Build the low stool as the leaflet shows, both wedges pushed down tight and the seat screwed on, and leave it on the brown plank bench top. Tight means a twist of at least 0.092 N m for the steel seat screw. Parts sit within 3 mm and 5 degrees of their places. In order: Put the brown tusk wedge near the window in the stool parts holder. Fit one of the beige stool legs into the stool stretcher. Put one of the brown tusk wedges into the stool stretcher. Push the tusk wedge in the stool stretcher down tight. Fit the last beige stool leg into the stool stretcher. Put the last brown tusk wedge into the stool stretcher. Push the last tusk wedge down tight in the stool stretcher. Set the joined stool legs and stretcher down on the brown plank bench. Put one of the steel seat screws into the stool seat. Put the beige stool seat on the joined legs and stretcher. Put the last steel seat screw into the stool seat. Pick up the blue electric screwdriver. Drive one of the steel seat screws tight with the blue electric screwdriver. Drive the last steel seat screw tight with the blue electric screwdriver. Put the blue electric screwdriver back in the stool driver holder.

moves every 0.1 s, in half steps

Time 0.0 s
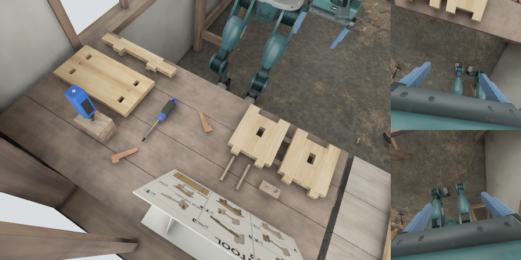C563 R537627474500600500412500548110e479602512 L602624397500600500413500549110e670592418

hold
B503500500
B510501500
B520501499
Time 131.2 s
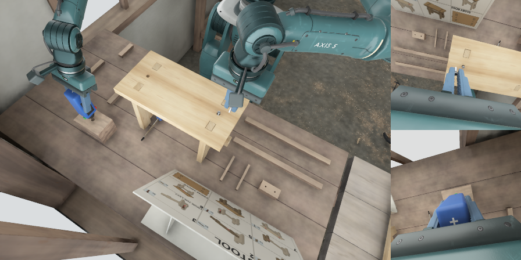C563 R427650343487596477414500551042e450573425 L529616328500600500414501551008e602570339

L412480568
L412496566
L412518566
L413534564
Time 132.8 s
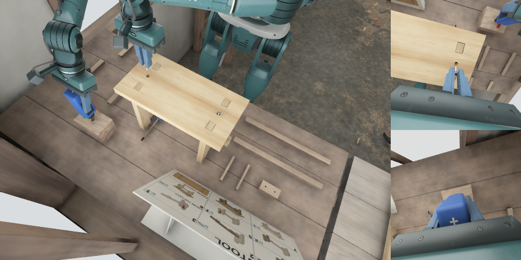C563 R427650343487596477414500551042e450573425 L476625364500600499414501551008e551573366

L498512500502500500500
L498524498
L500530500
L500526500
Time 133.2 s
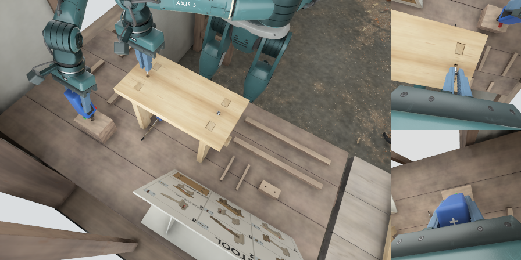C563 R427650343487596477414501551042e450573425 L476629364500600500414500551008e550575366

L500524500
L500524498
L500524500
L500522500500500500516
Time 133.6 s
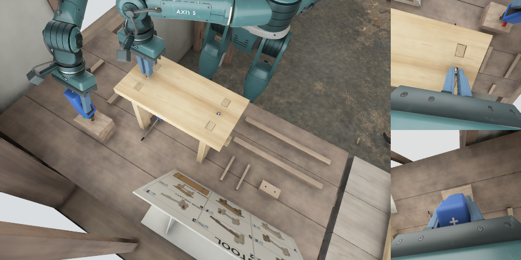C563 R427650343487596477414501551042e450573425 L476634364500600500414500551008e550578366

L500514500
hold
hold
L500500500
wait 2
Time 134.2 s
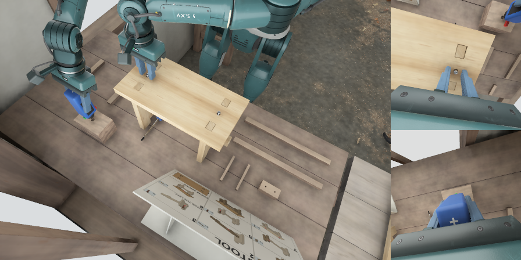C563 R427650343487596477414501551042e450573425 L476636364500600500414500551024e550579366

R500476500 L500478500
R500450500 L504454500500500500526
R500422500 L527442491
R500410500 L555452483
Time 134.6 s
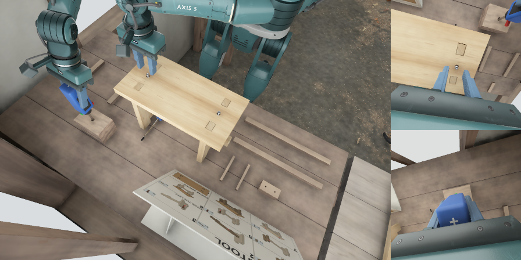C563 R427642343487596477414501551042e449569426 L477629364500600500414501551036e552576364

R500404500 L580470471e576478431
R502398500 L595490465e592490427
R502392500 L603500462502500498500e596498435
R504388502 L605502464e597502445
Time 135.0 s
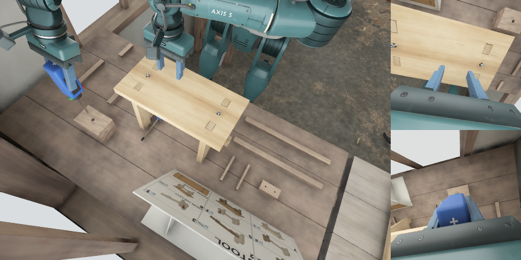C563 R427621342487596477414500551042e449559429 L496625357500600499414500551050e570573349

R517394512e507446515 L605502462e602502451
R532394521 L605500462
R552412537 L605500464
R569434550 L605502464
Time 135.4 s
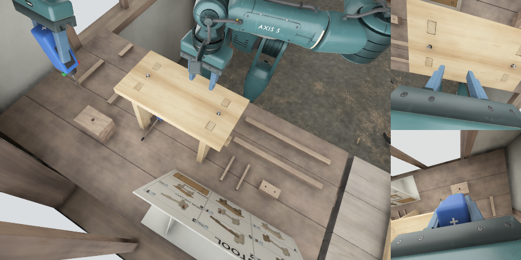C563 R434600347486596477414500551042e450548435 L518625349500600500414500551050e592574341

R582450557 L605500462
R588460558e495458555 L603500462e604498493
R593468554e500460546 L603500462
R597474547502500498500e507466532 L603500462
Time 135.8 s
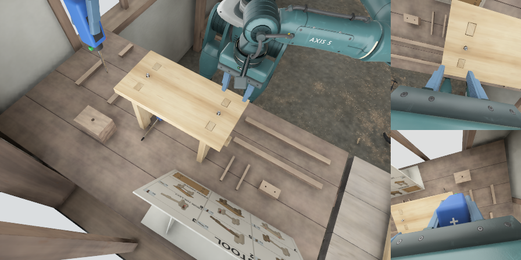C563 R451592359486596477414500551042e448539446 L539625341500600500414500551050e614574339

R601486531e513472511 L605500462
R599498511e519478490 L603500462502500500500
R582506497e522482478 L603500462
R558508493 L603502462
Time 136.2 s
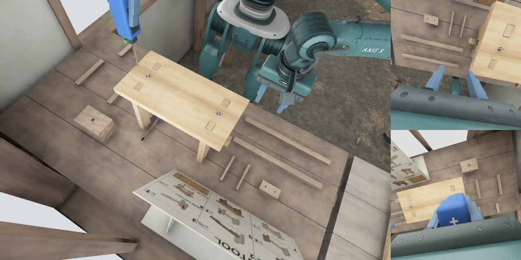C563 R470590363486596478414500551042e452534446 L561625334500600500414500551050e635575343

R530506495500498498500 L605500462
L603498462
R500498500 L599500465
L593500467
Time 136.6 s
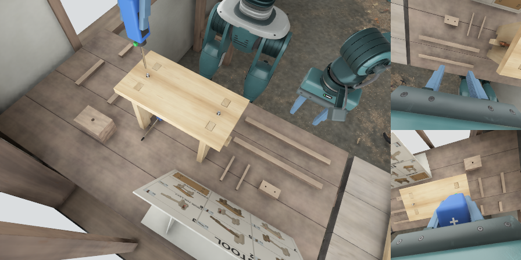C563 R474591362487597477414500551042e453533444 L580625327500600500414500551050e652576352

L576500473
L554500481
R500498500 L527500489
L510500497498500500500
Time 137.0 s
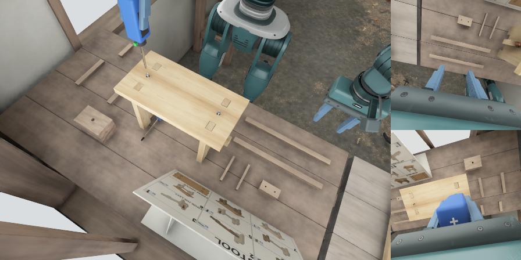C563 R474591362487597477414501551042e453533444 L595625322501600501414500551050e660576357

L500500500
hold
R500500500
R502514502500500502500
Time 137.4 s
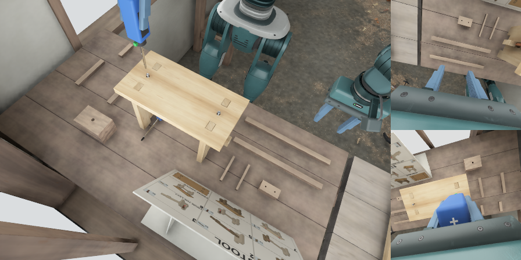C563 R474591362487597477414501551042e453533444 L595625322500600500414500551050e660576358

R504528504
R504528504
R502518502
R502510500
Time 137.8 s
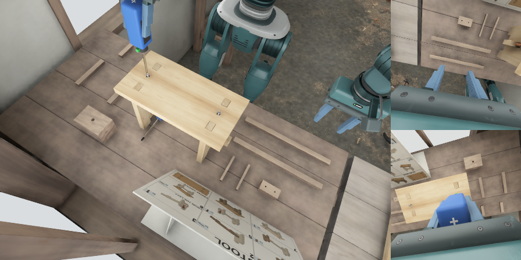C563 R475596362486596477414500551042e452535443 L595625322500600500414500551050e660576358

R502510502
R500510502
R500510500
R500512500
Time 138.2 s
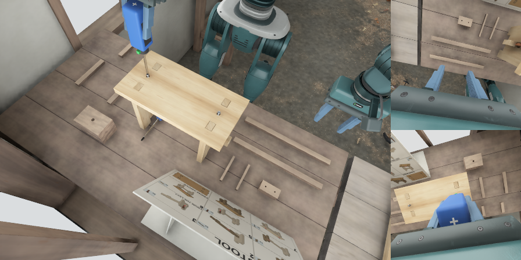C563 R475598363487596477414500551042e452536443 L595625322500600500414500551050e660576358

R500514500
hold
R498516500
hold
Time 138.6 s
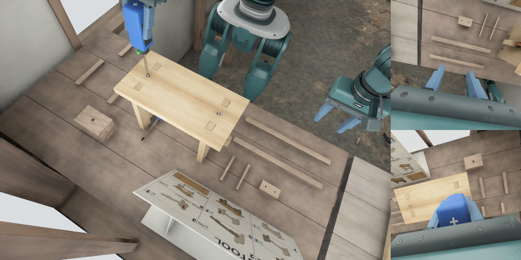C563 R475598363486596477414500551042e452536443 L595625322500600500414500551050e660576358

R498516500502500500500
hold
R498516500
R498516500
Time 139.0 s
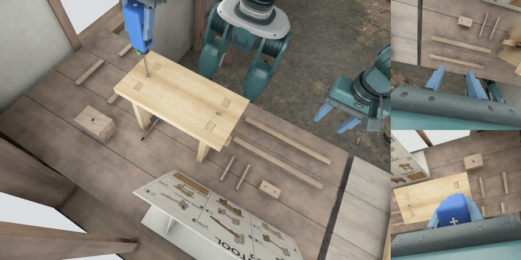C563 R475599363486596477414500550042e452536443 L595625322500600500414500551050e660576358

R498516500
hold
R498516500
hold
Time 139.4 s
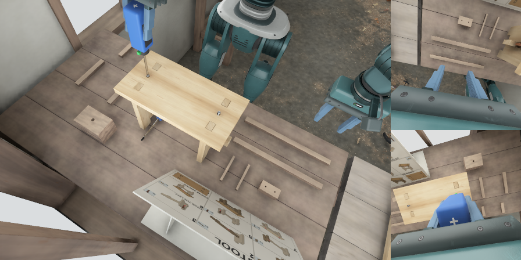C563 R475599363486596477414499551042e451536443 L595625322500600500414500551050e660576358

R498516500
hold
hold
R498516500
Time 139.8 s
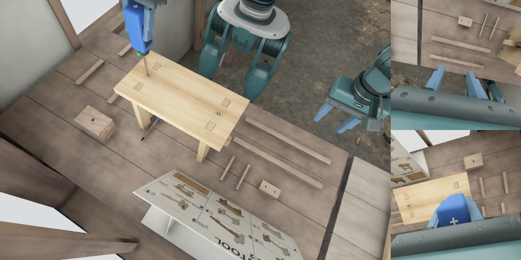C563 R475599363486596477414499551042e451536443 L595625322500600500414500551050e660576358

hold
hold
R498516500
hold
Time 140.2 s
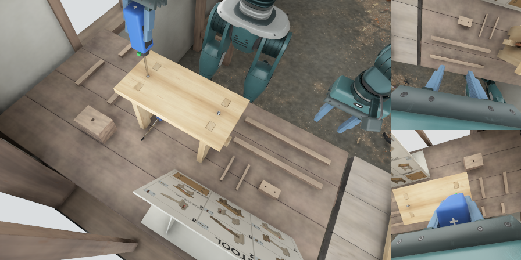C563 R475600363486596477414500551042e451536443 L595625322500600500414500551050e660576358

hold
hold
R498514500
R498514500
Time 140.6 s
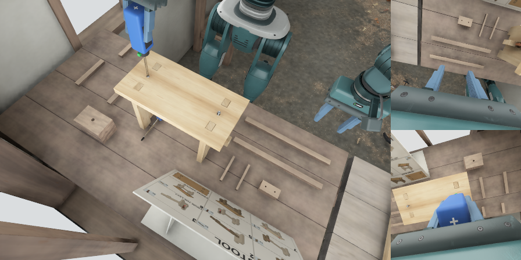C563 R475600363486596477414500551042e451536443 L595625322500600500414500551050e660576358

R498514500e504498498
R498516500
hold
hold
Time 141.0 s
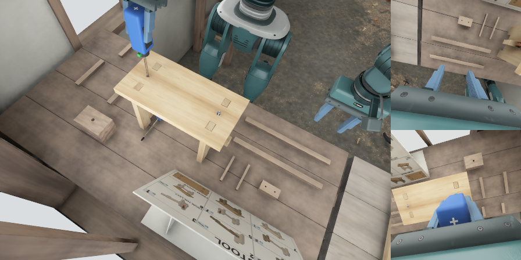C563 R475600363486596477414499551042e452536443 L595625322500600500414500551050e660576358

hold
R498514500
hold
hold
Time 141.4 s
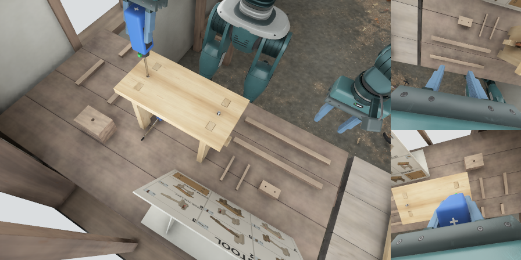C563 R475601362486596477413499549042e452536443 L595625322500600500414500551050e660576358

hold
hold
hold
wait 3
R496510500502502500500
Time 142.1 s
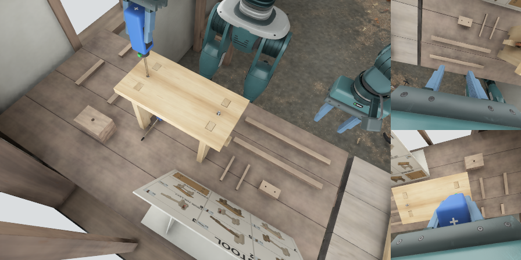C563 R475601363486596477413499549042e452536443 L595625322500600500414500551050e660576358

R498506500502496500500
R498502500500494500500
R498496500500492500500
R498478500
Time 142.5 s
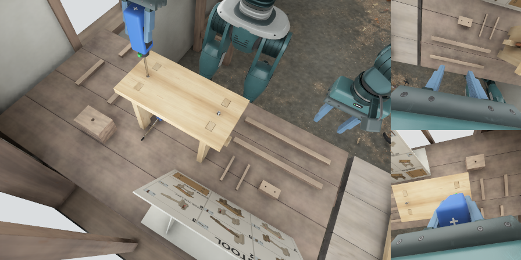C563 R475600362488596477410500544042e451536443 L595625322500600500414500551050e660576358

R504460498
R526458482
R551472463
R571484445500502500500e552484437
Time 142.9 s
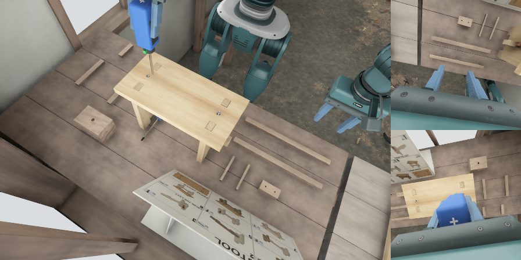C563 R482593357487596477410499545042e455534439 L595625322500600500414501551050e660576358

R585490436500504500500e566486426
R592490431500504500500e575492423
R594490433500504500500e579502424
R594492435498504500500e584508430
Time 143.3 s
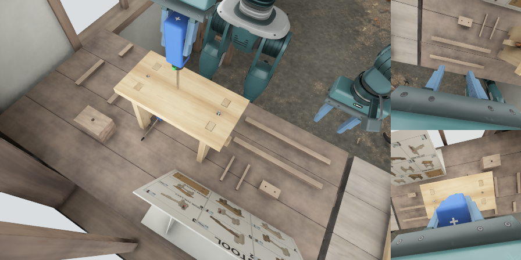C563 R498592345487597478412499547042e470533424 L595625322500600500414501551050e660576358

R599494439498504498500e587512436
R598500449498504498500e585514444
R597506459498504500500e582516452
R580508475e567514466
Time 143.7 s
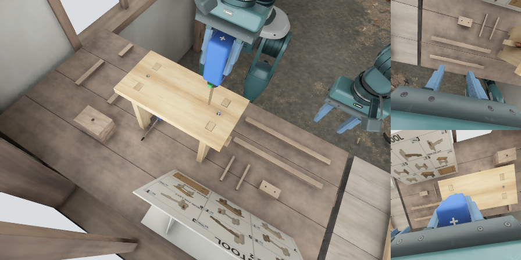C563 R519592334486597478413499550042e488536411 L595625322500600500414501551050e660576358

R557506485500502500500e549510482
R528504493
hold
hold
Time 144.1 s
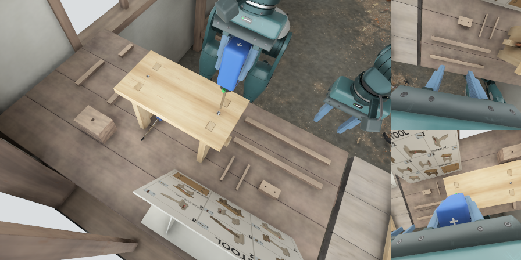C563 R527593332486597478414499551042e495537408 L595625322500600500414500551050e660576358

hold
R500510502498500500500
R500522502
R498522502
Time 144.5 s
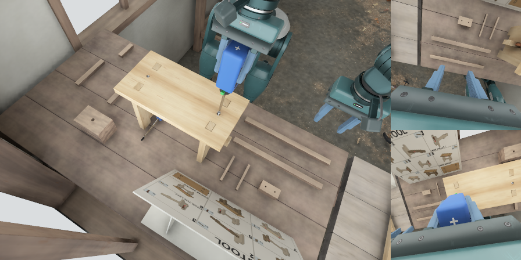C563 R527596332486596477414500551042e494538408 L595625322500600500414500551050e660576358

R498512500
R500508500
R500510502
R500512500
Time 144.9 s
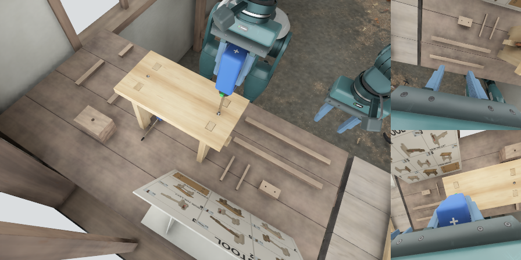C563 R526598332486596477414500551042e493539408 L595625322500600500414500551050e660576358

R500514500
R500516498
R500518498
hold
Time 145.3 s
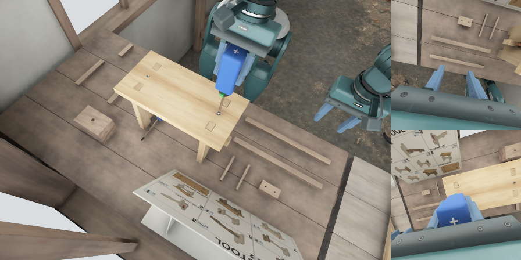C563 R526598332486596477414500551042e493539408 L595625322500600500414500551050e660576358

R500518498
R500518498
R500518498
R500518498
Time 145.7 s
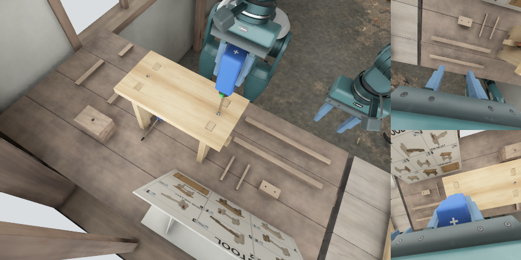C563 R526598332486596477414500551042e493539408 L595625322500600500414500551050e660576358

R500518498
R500518498
hold
R500518500
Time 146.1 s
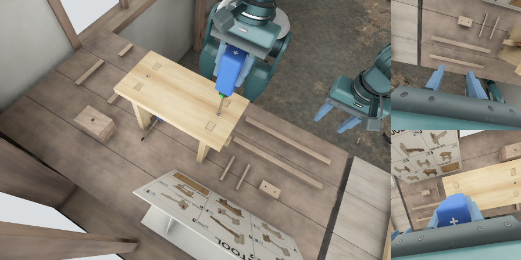C563 R526599332486596477414500551042e493539408 L595625322500600500414500551050e660576358

hold
R498518498
hold
R500518498
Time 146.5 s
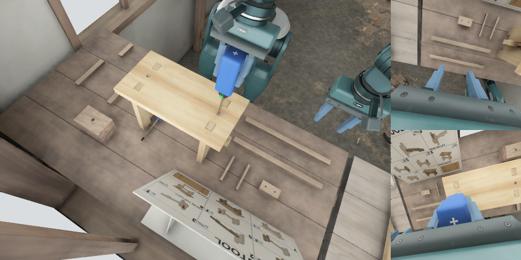C563 R526599332487596477414500551042e493539408 L595625322500600500414500551050e660576358

hold
hold
hold
R498516498
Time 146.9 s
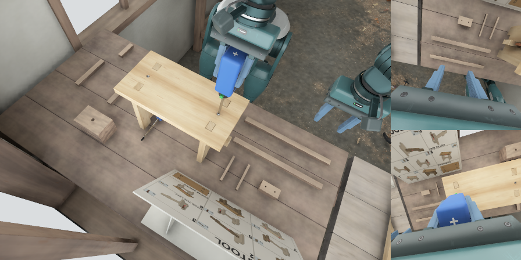C563 R526600332486596477414500551042e493540408 L595625322500600500414500551050e660576358

R498516498
R500516498
R500516498
hold
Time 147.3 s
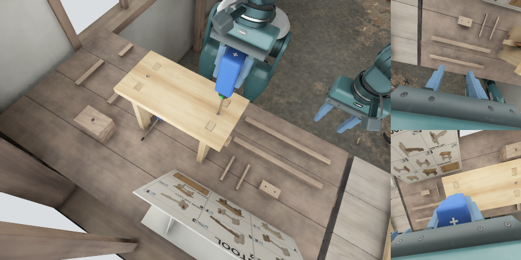C563 R526600332486596477414500551042e493540408 L595625322500600500414500551050e660576358

R500516498
R500516500
R500518500
hold
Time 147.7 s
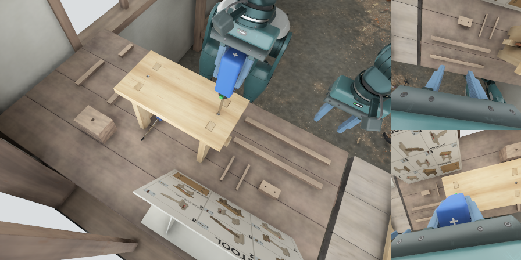C563 R526600332486596477414500551042e493540408 L595625322500600500414500551050e660576358

hold
R498518498
hold
hold
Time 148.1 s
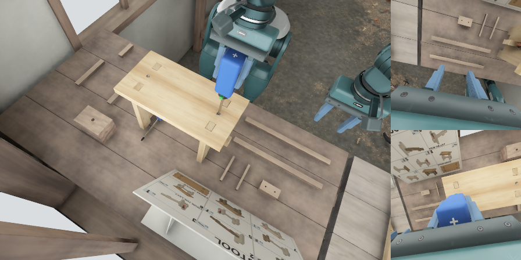C563 R526601332487596477414500550042e493540408 L595625322500600500414500551050e660576358

hold
hold
hold
hold
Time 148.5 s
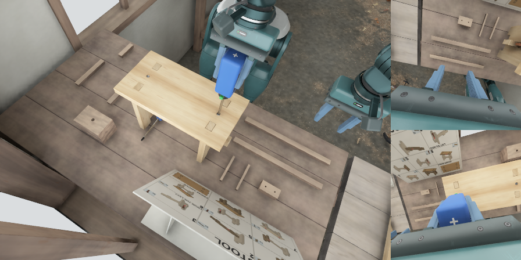C563 R527601332486596477413500549042e493540408 L595625322500600500414500551050e660576358

R498516498500504500500
hold
hold
hold
R498512498500500500500
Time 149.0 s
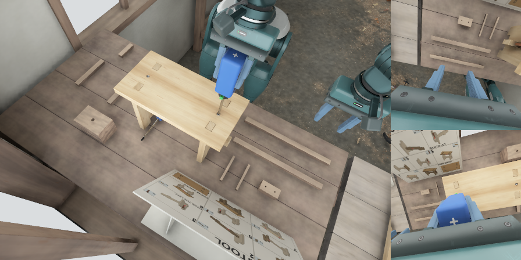C563 R527601332487596476413500549042e493540408 L595625322500600500414500551050e660576358

R498506498500496500500
R498504498500494500500
R500496498500492502500
R500480500500494502500
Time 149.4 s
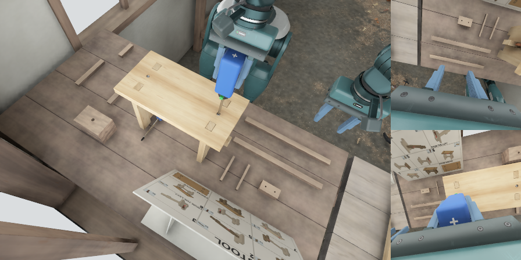C563 R527601332488596476411500545042e492540408 L595625322500600500414500551050e660576358

R496462500
R474462504e487480515
R448474507e468482521
R419484509e446488527
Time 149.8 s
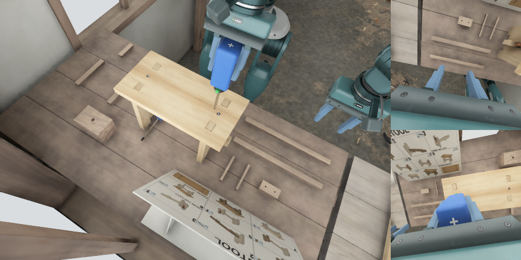C563 R521594333488596476410499544042e489537410 L595625322500600500414500551050e660576358

R399490513500502500500e434494530
R391494516e433498534
R393494516500502500500e437502534
R393494514e441504534
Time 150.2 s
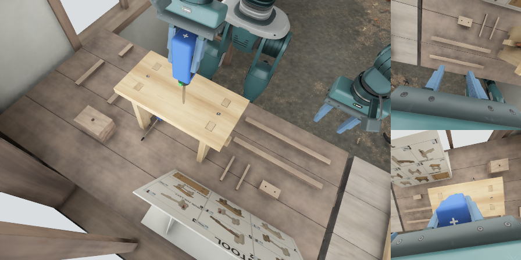C563 R500593335488596476411500545042e475537417 L595625322500600500414500551050e660576358

R391494514500502500500e445506533
R391494516500502500500e451508533
R391492516e455510532
R391492516500502500500e458512526
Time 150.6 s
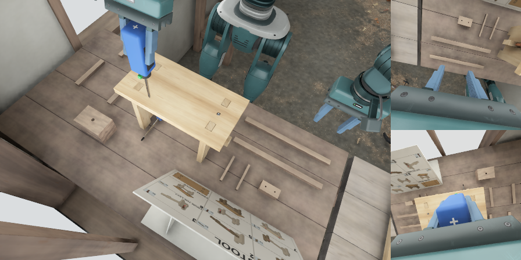C563 R477592338488596476411500546042e464538424 L595625322500600500414500551050e660576358

R391494514e462514526
R393496516500502502500e468514521
R393496516500504502500e474514518
R393504514e475520514
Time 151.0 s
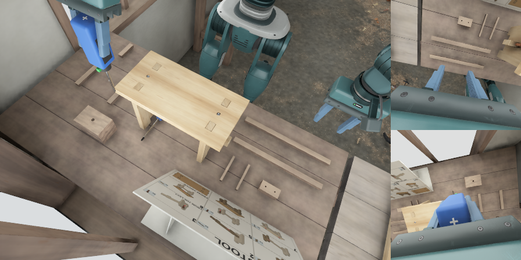C563 R454591341487596476412500548042e457541429 L595625322500600500414500551050e660576358

R395518514500502500500e476526506
R407542511500502500500
R420562507
R444584503500502500500
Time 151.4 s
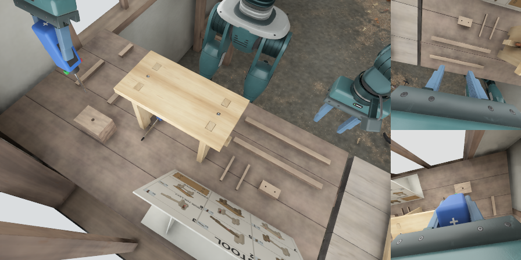C563 R434600343487596477413500549042e452549430 L595625322500600500414500551050e660576358

R464596499
R480602498500502502500e489544489
R486594497500502502500e495538490
R492574497500502500500e497534490
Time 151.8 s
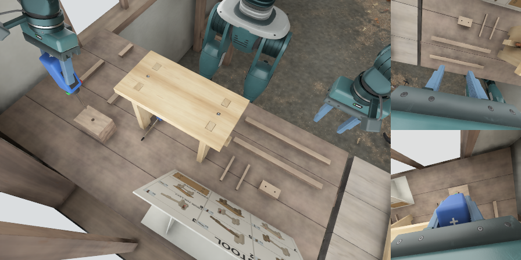C563 R428620343486596477413499550042e450559429 L595625322500600500414500551050e660576358

R494550499e497528492
R496524500e500510496
Re500502498
R502496500
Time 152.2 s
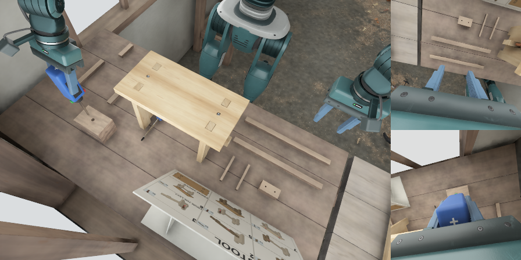C563 R427628342486596477414500551042e449562428 L595625322500600500414500551050e660576358

hold
hold
hold
R500512500
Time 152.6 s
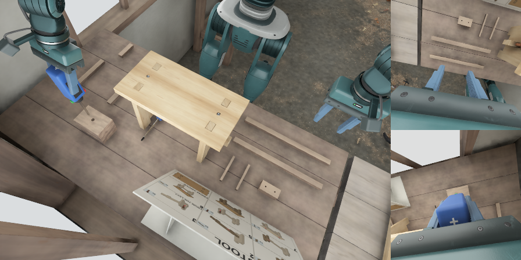C563 R427628342486596477414500551042e449562428 L595625322500600500414500551050e660576358

R500526500
R502532500
R502526500
R502528502
